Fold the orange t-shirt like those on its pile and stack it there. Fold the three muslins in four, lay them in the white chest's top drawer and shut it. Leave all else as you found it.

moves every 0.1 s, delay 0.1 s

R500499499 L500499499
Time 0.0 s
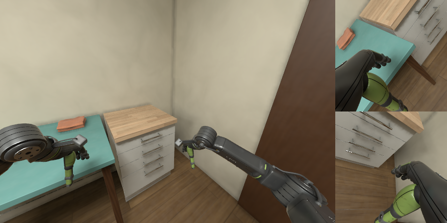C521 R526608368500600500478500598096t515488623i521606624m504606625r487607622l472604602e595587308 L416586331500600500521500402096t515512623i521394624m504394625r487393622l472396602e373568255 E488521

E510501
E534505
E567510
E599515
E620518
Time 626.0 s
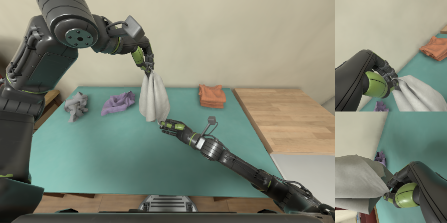C548 R494602328404482520505559580000t515539625i521554626m504548627r488548622l473551609e601614258 L483546344520595525463531412000t518458623i521445626m504448624r487451621l473448609e401552304 E500548

Rt500504498
Rt500511496i499493497m501496497
Rt501518493i498491496m501494496
Rt502523491i498489495m501493496
hold
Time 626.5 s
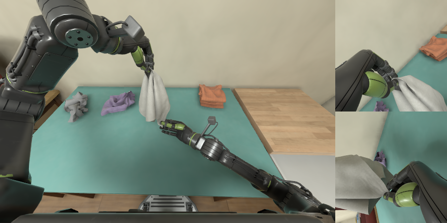C548 R494602328404482520505559580000t515539625i522552626m504548626r488547622l473549609e600614258 L483546344520595525463531412000t518458623i521445626m504448624r487451621l473448609e401552304 E500548

Rt502521492
hold
hold
hold
hold
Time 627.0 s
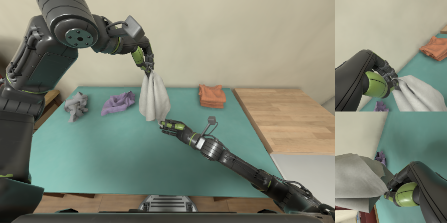C548 R494602328404482520505559580000t515541625i521553626m504548626r488547622l473549609e600614258 L483546344520595525463531412000t518458623i521445626m504448624r487451621l473448609e401552304 E500548

hold
hold
hold
hold
hold
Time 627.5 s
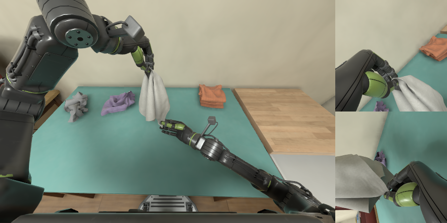C548 R494602328404482520505559580000t515541625i521553626m504548626r488547622l473549609e600614258 L483546344520595525463531412000t518458623i521445626m504448624r487451621l473448609e401552304 E500548

hold
hold
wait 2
R502498501502499497500e500499501
R504497504505499494500 L499499499
R506495507509498491500 L499499500
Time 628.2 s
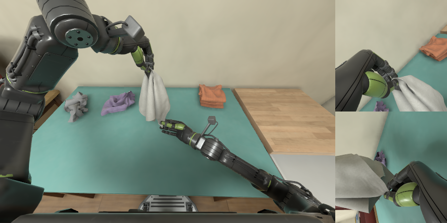C548 R495602328403483519506558581000t515541625i521553626m504548626r488547622l473549609e601614258 L483546344520595525463531412000t518458623i521445626m504448624r487451621l473448609e401552304 E500548

R507494508511498489500 L499499501
R508492508511498488500 L498499502500501501500
R509491509511498487500 L498499502
R509490509511498486500 L498498501
R508490509510498486500 L498499501
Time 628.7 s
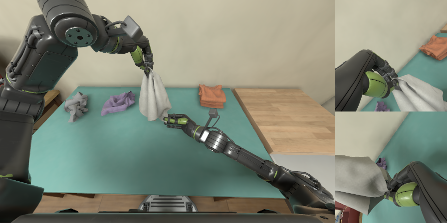C548 R498600333401500514513540591000t515541625i521553626m504547626r488547622l473549609e606607265 L482547345520595525462531413000t518458623i521445626m504448624r487451621l473448609e400552303 E500548

R509489509510498486500 L497499502
R509488510510498486500 L497499502
R509488510510498487500 L497499502
R510487510511497487500 L497499503
R511486510511497487500 L497499503
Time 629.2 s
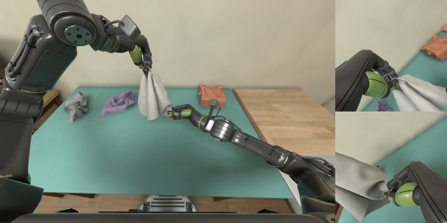C548 R503595339404524513517517597000t516541625i521553626m504547626r488547622l473549609e611596273 L481547347520595525462531413000t518458623i521445626m504448624r487451621l473448609e400553303 E500548

R512485511511498487500 L496500503
R513483511511499487500 L496500503
R513482511511499487500 L496500503
R511481511511498487500 L496500504
R511481511511498487500 L496501504
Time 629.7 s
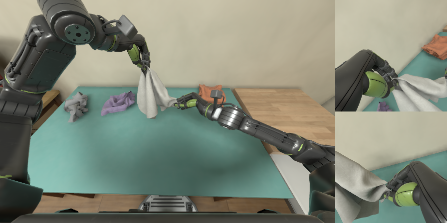C548 R511588345412544517515492599000t516541625i521554626m504547625r488547622l473549609e616584278 L479547349520595525462531413000t518458623i521445626m504448624r487451621l473448609e399554302 E500548

R510480510511499487500 L495501504
R509480510510500486500i499487495 L495500504
R508479510510500486500e501478509 L495500504
R508478510511499486500 L494501505
R507476509511498486500 L494501505
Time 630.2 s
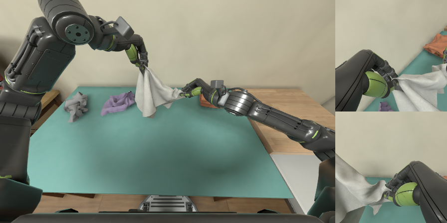C548 R517578352425561526508469595000t516541625i520554626m504546625r488547622l473549609e617572281 L477548352520595525462531413000t518458623i521445626m504448624r487451621l473448609e397555301 E500548

R506475509511497486500 L494501505
R506474508510497486500 L494501505
R505475507510497487500 L494502504
R502475506509497487500 L494502503
R500475505508497487500 L494501503
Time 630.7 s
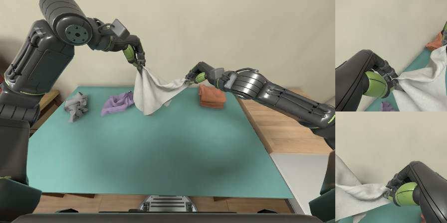C548 R521566358441572536493451587000t516542625i520554626m504546625r488547622l473549609e617562285 L473549356520595525462531413000t518458623i521445626m504448624r487451621l473448609e396556300 E500548

R499476503507498487500 L495501503
R499477502506498488500 L495501502
R498476502506497488500 L496502501
R498476501507497488500e493480507 L496502501
R498477501508497488500e494479505 L496502501
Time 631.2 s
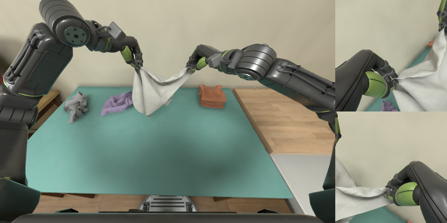C548 R521553360458579544476444579000t516542625i520554626m504546625r488547622l473549609e614552289 L471551358520595525462531413000t518458623i521445626m504448624r487451621l473448609e395557299 E500548

R497477500508496488500e494483505 L496501501
R497477500508496488500 L496502501
R497478500508496489500 L497502501
R497483499506496492500 L498501500
R498487499504497494500 L499500499
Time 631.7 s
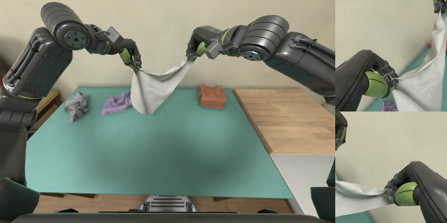C548 R520541362473580554457440568000t516542625i520554626m504546625r488547622l473549609e611543292 L469553359520595525462531413000t518458623i521445626m504448624r487451621l473448609e393559298 E500548

R499493498
L500499499
L500499499
R500499499501500500500
hold
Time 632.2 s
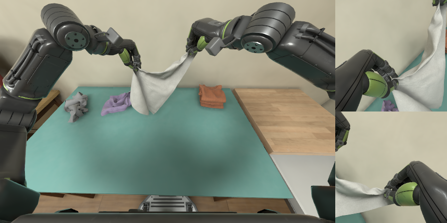C548 R520538362476579556452440564000t516543625i520554626m504546625r488547622l473549609e610541292 L469553359520595525462531413000t518458623i521445626m504448624r487451621l473448609e393559297 E500548

hold
hold
hold
hold
R501499498 L501498498
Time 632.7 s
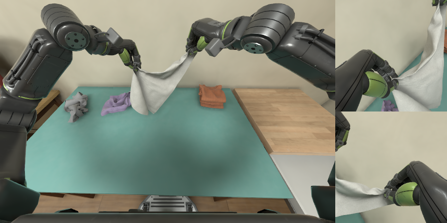C548 R520538362476579556452440564000t516543625i520554626m504546625r488547622l473549609e610541292 L469553359520595525462531413000t518458623i521445626m504448624r487451621l473448609e393559297 E500548

hold
L501499499
hold
hold
L498499499t499488495i499509496m500502499r500499500
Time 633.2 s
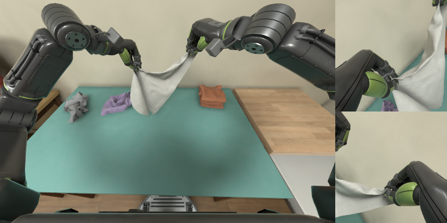C548 R520538362476579556452440564000t516543625i520554626m504546625r488547622l473549609e611541292 L469553359520595525462531413000t518458623i521445626m504448624r487451621l473448609e393559298 E500548

L497499499t499497498i499501498m500495500r500492501l498493501
L496499499t498513501i500488500m500488501r499480502l497483501
L496499499t498523502i500482500m500478501r499476501l500477500
L498499499500499500500t498524502i500481501r501483500l501484499
Lt499515501m500488500r501492499l501491499
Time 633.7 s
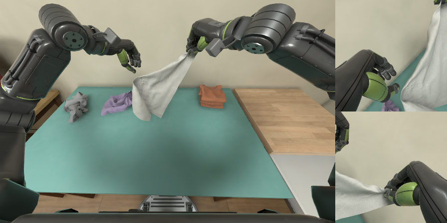C548 R520538362476579556452440564000t516543625i520554626m504546625r488547622l473549609e611541292 L467553359520595525463531413025t516472624i521432625m504432625r486431623l471430610e392559297 E500548

Lr501495499l501494499
L500499498i500499500m500498500
hold
R499496499500500499500 L498499499
R497490499502499495500 L493499498500501499500
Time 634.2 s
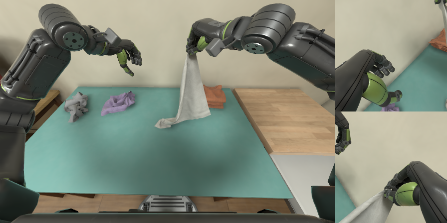C548 R520538362476579556452440564000t516543625i520554626m504546625r488547622l473549609e611541292 L467553359520595525463531412043t515483625i521424626m504424625r488424622l472422609e392559297 E500548

R495484498504497491500 L488500498501501499500
R492478498505496488500 L483500497503501498500
R490475498506496485500 L481501496503502497500
R489475498507496484500 L480502495503502497500
R490476498507495485500e485477503 L482503495503502497500
